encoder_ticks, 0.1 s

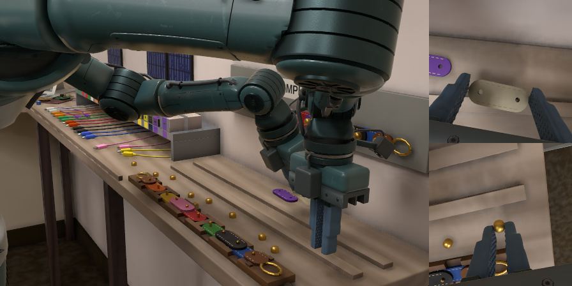R joints 85 55 -106 105 -98 72 -129, 432 -262 39, 0 0 -100, 1 -100 0, 12. L joints 55 -5 -67 70 25 -84 57, 542 -91 41, 45 -5 -89, -13 -99 -1, 71. Torso joints 458. Base. Camera -30 -770 359, 47 84 -25, 87 -49 0
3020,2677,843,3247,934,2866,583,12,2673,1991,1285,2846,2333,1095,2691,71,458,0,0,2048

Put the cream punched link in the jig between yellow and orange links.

3016,2639,845,3310,910,2879,686,0,2638,2079,1278,3005,2331,1032,2739,70,456,0,0,2048
